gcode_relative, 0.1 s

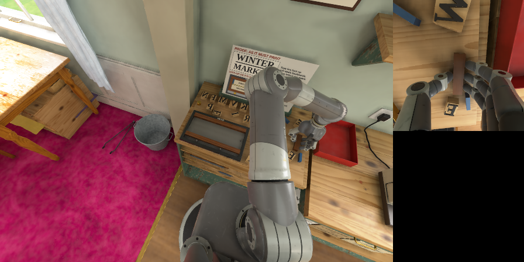R 591 -209 36, -1 -5 -100, -16 -99 5, 22, tips 0 -24 175, 30 21 178, 0 22 177, -30 22 178. Base. Camera 2 180 877, 46 17 -87, 35 -94 0

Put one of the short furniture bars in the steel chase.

G91 G1 X-0.3 Y-0.3 Z2.9 A0.0 B0.0 C0.0 S7.4
